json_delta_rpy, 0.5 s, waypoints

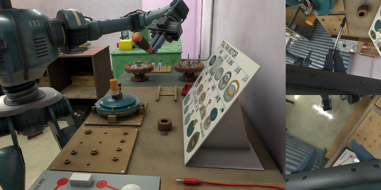R 357 -119 236, 0 0 -100, 0 100 0, 92. L 381 368 245, 21 -78 -59, 94 32 -10, 5. Base. Camera 1004 -118 386, -76 53 -36, 59 81 -5

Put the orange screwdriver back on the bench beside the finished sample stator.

{"right": {"position": {"x": -0.1, "y": -0.1, "z": 0.0}}, "left": {"position": {"x": -63.6, "y": 105.5, "z": -25.9}, "rotation": {"roll": 28.7, "pitch": 10.4, "yaw": 16.2}, "grip": 0.00}, "base": {"forward": 0.0, "left": -0.1, "turn_left": 0.0}}
